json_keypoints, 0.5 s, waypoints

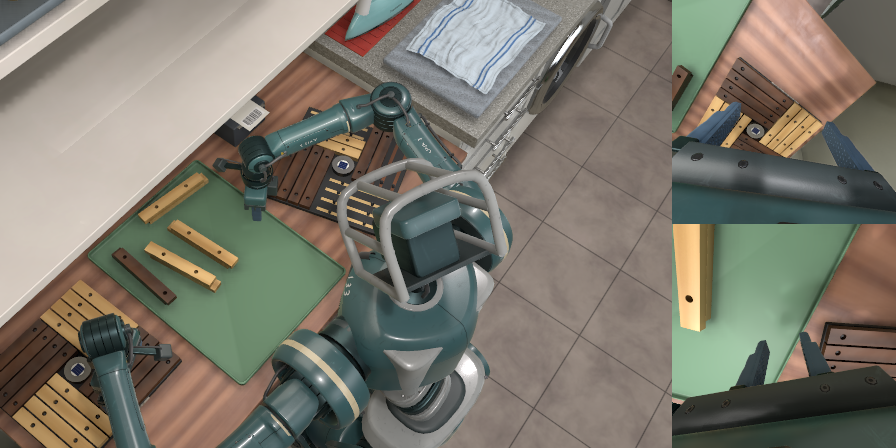R 483 -55 917, 0 0 -100, 64 -77 0, 42. L 321 432 1058, 0 0 -100, -53 85 0, 110. Base. Camera -206 563 2399, 31 -41 -86, -73 -68 6
{"right": {"points": [482.6, -55.5, 1036.6, 463.3, -31.3, 916.6, 502.9, -79.0, 916.7]}, "left": {"points": [321.3, 431.5, 1177.9, 286.5, 486.9, 1058.1, 355.7, 376.9, 1057.6]}, "base": [0.0, 0.0, 0.000]}

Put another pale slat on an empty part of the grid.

{"right": {"points": [517.3, 84.3, 1033.0, 513.1, 115.2, 913.0, 523.3, 54.0, 913.0]}, "left": {"points": [321.3, 431.7, 1177.6, 286.5, 487.0, 1057.8, 355.7, 377.0, 1057.4]}, "base": [-0.1, -0.1, 0.000]}
